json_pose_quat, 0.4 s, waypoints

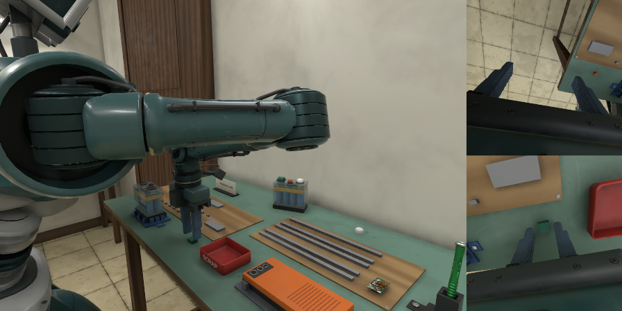R 297 -61 26, 1 0 -100, 5 -100 0, 32. L 339 491 153, 0 1 -100, 1 -100 -1, 96. Base. Camera -14 -620 347, 61 76 -21, 78 -63 -3
{"right": {"position": [0.297, -0.061, 0.026], "rotation": [0.002, 1.000, 0.026, 0.006], "gripper": 0.032}, "left": {"position": [0.339, 0.491, 0.153], "rotation": [0.003, -1.000, -0.005, 0.001], "gripper": 0.096}, "base": [0.000, 0.000, 0.000]}

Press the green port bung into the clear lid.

{"right": {"position": [0.297, -0.060, 0.015]}}
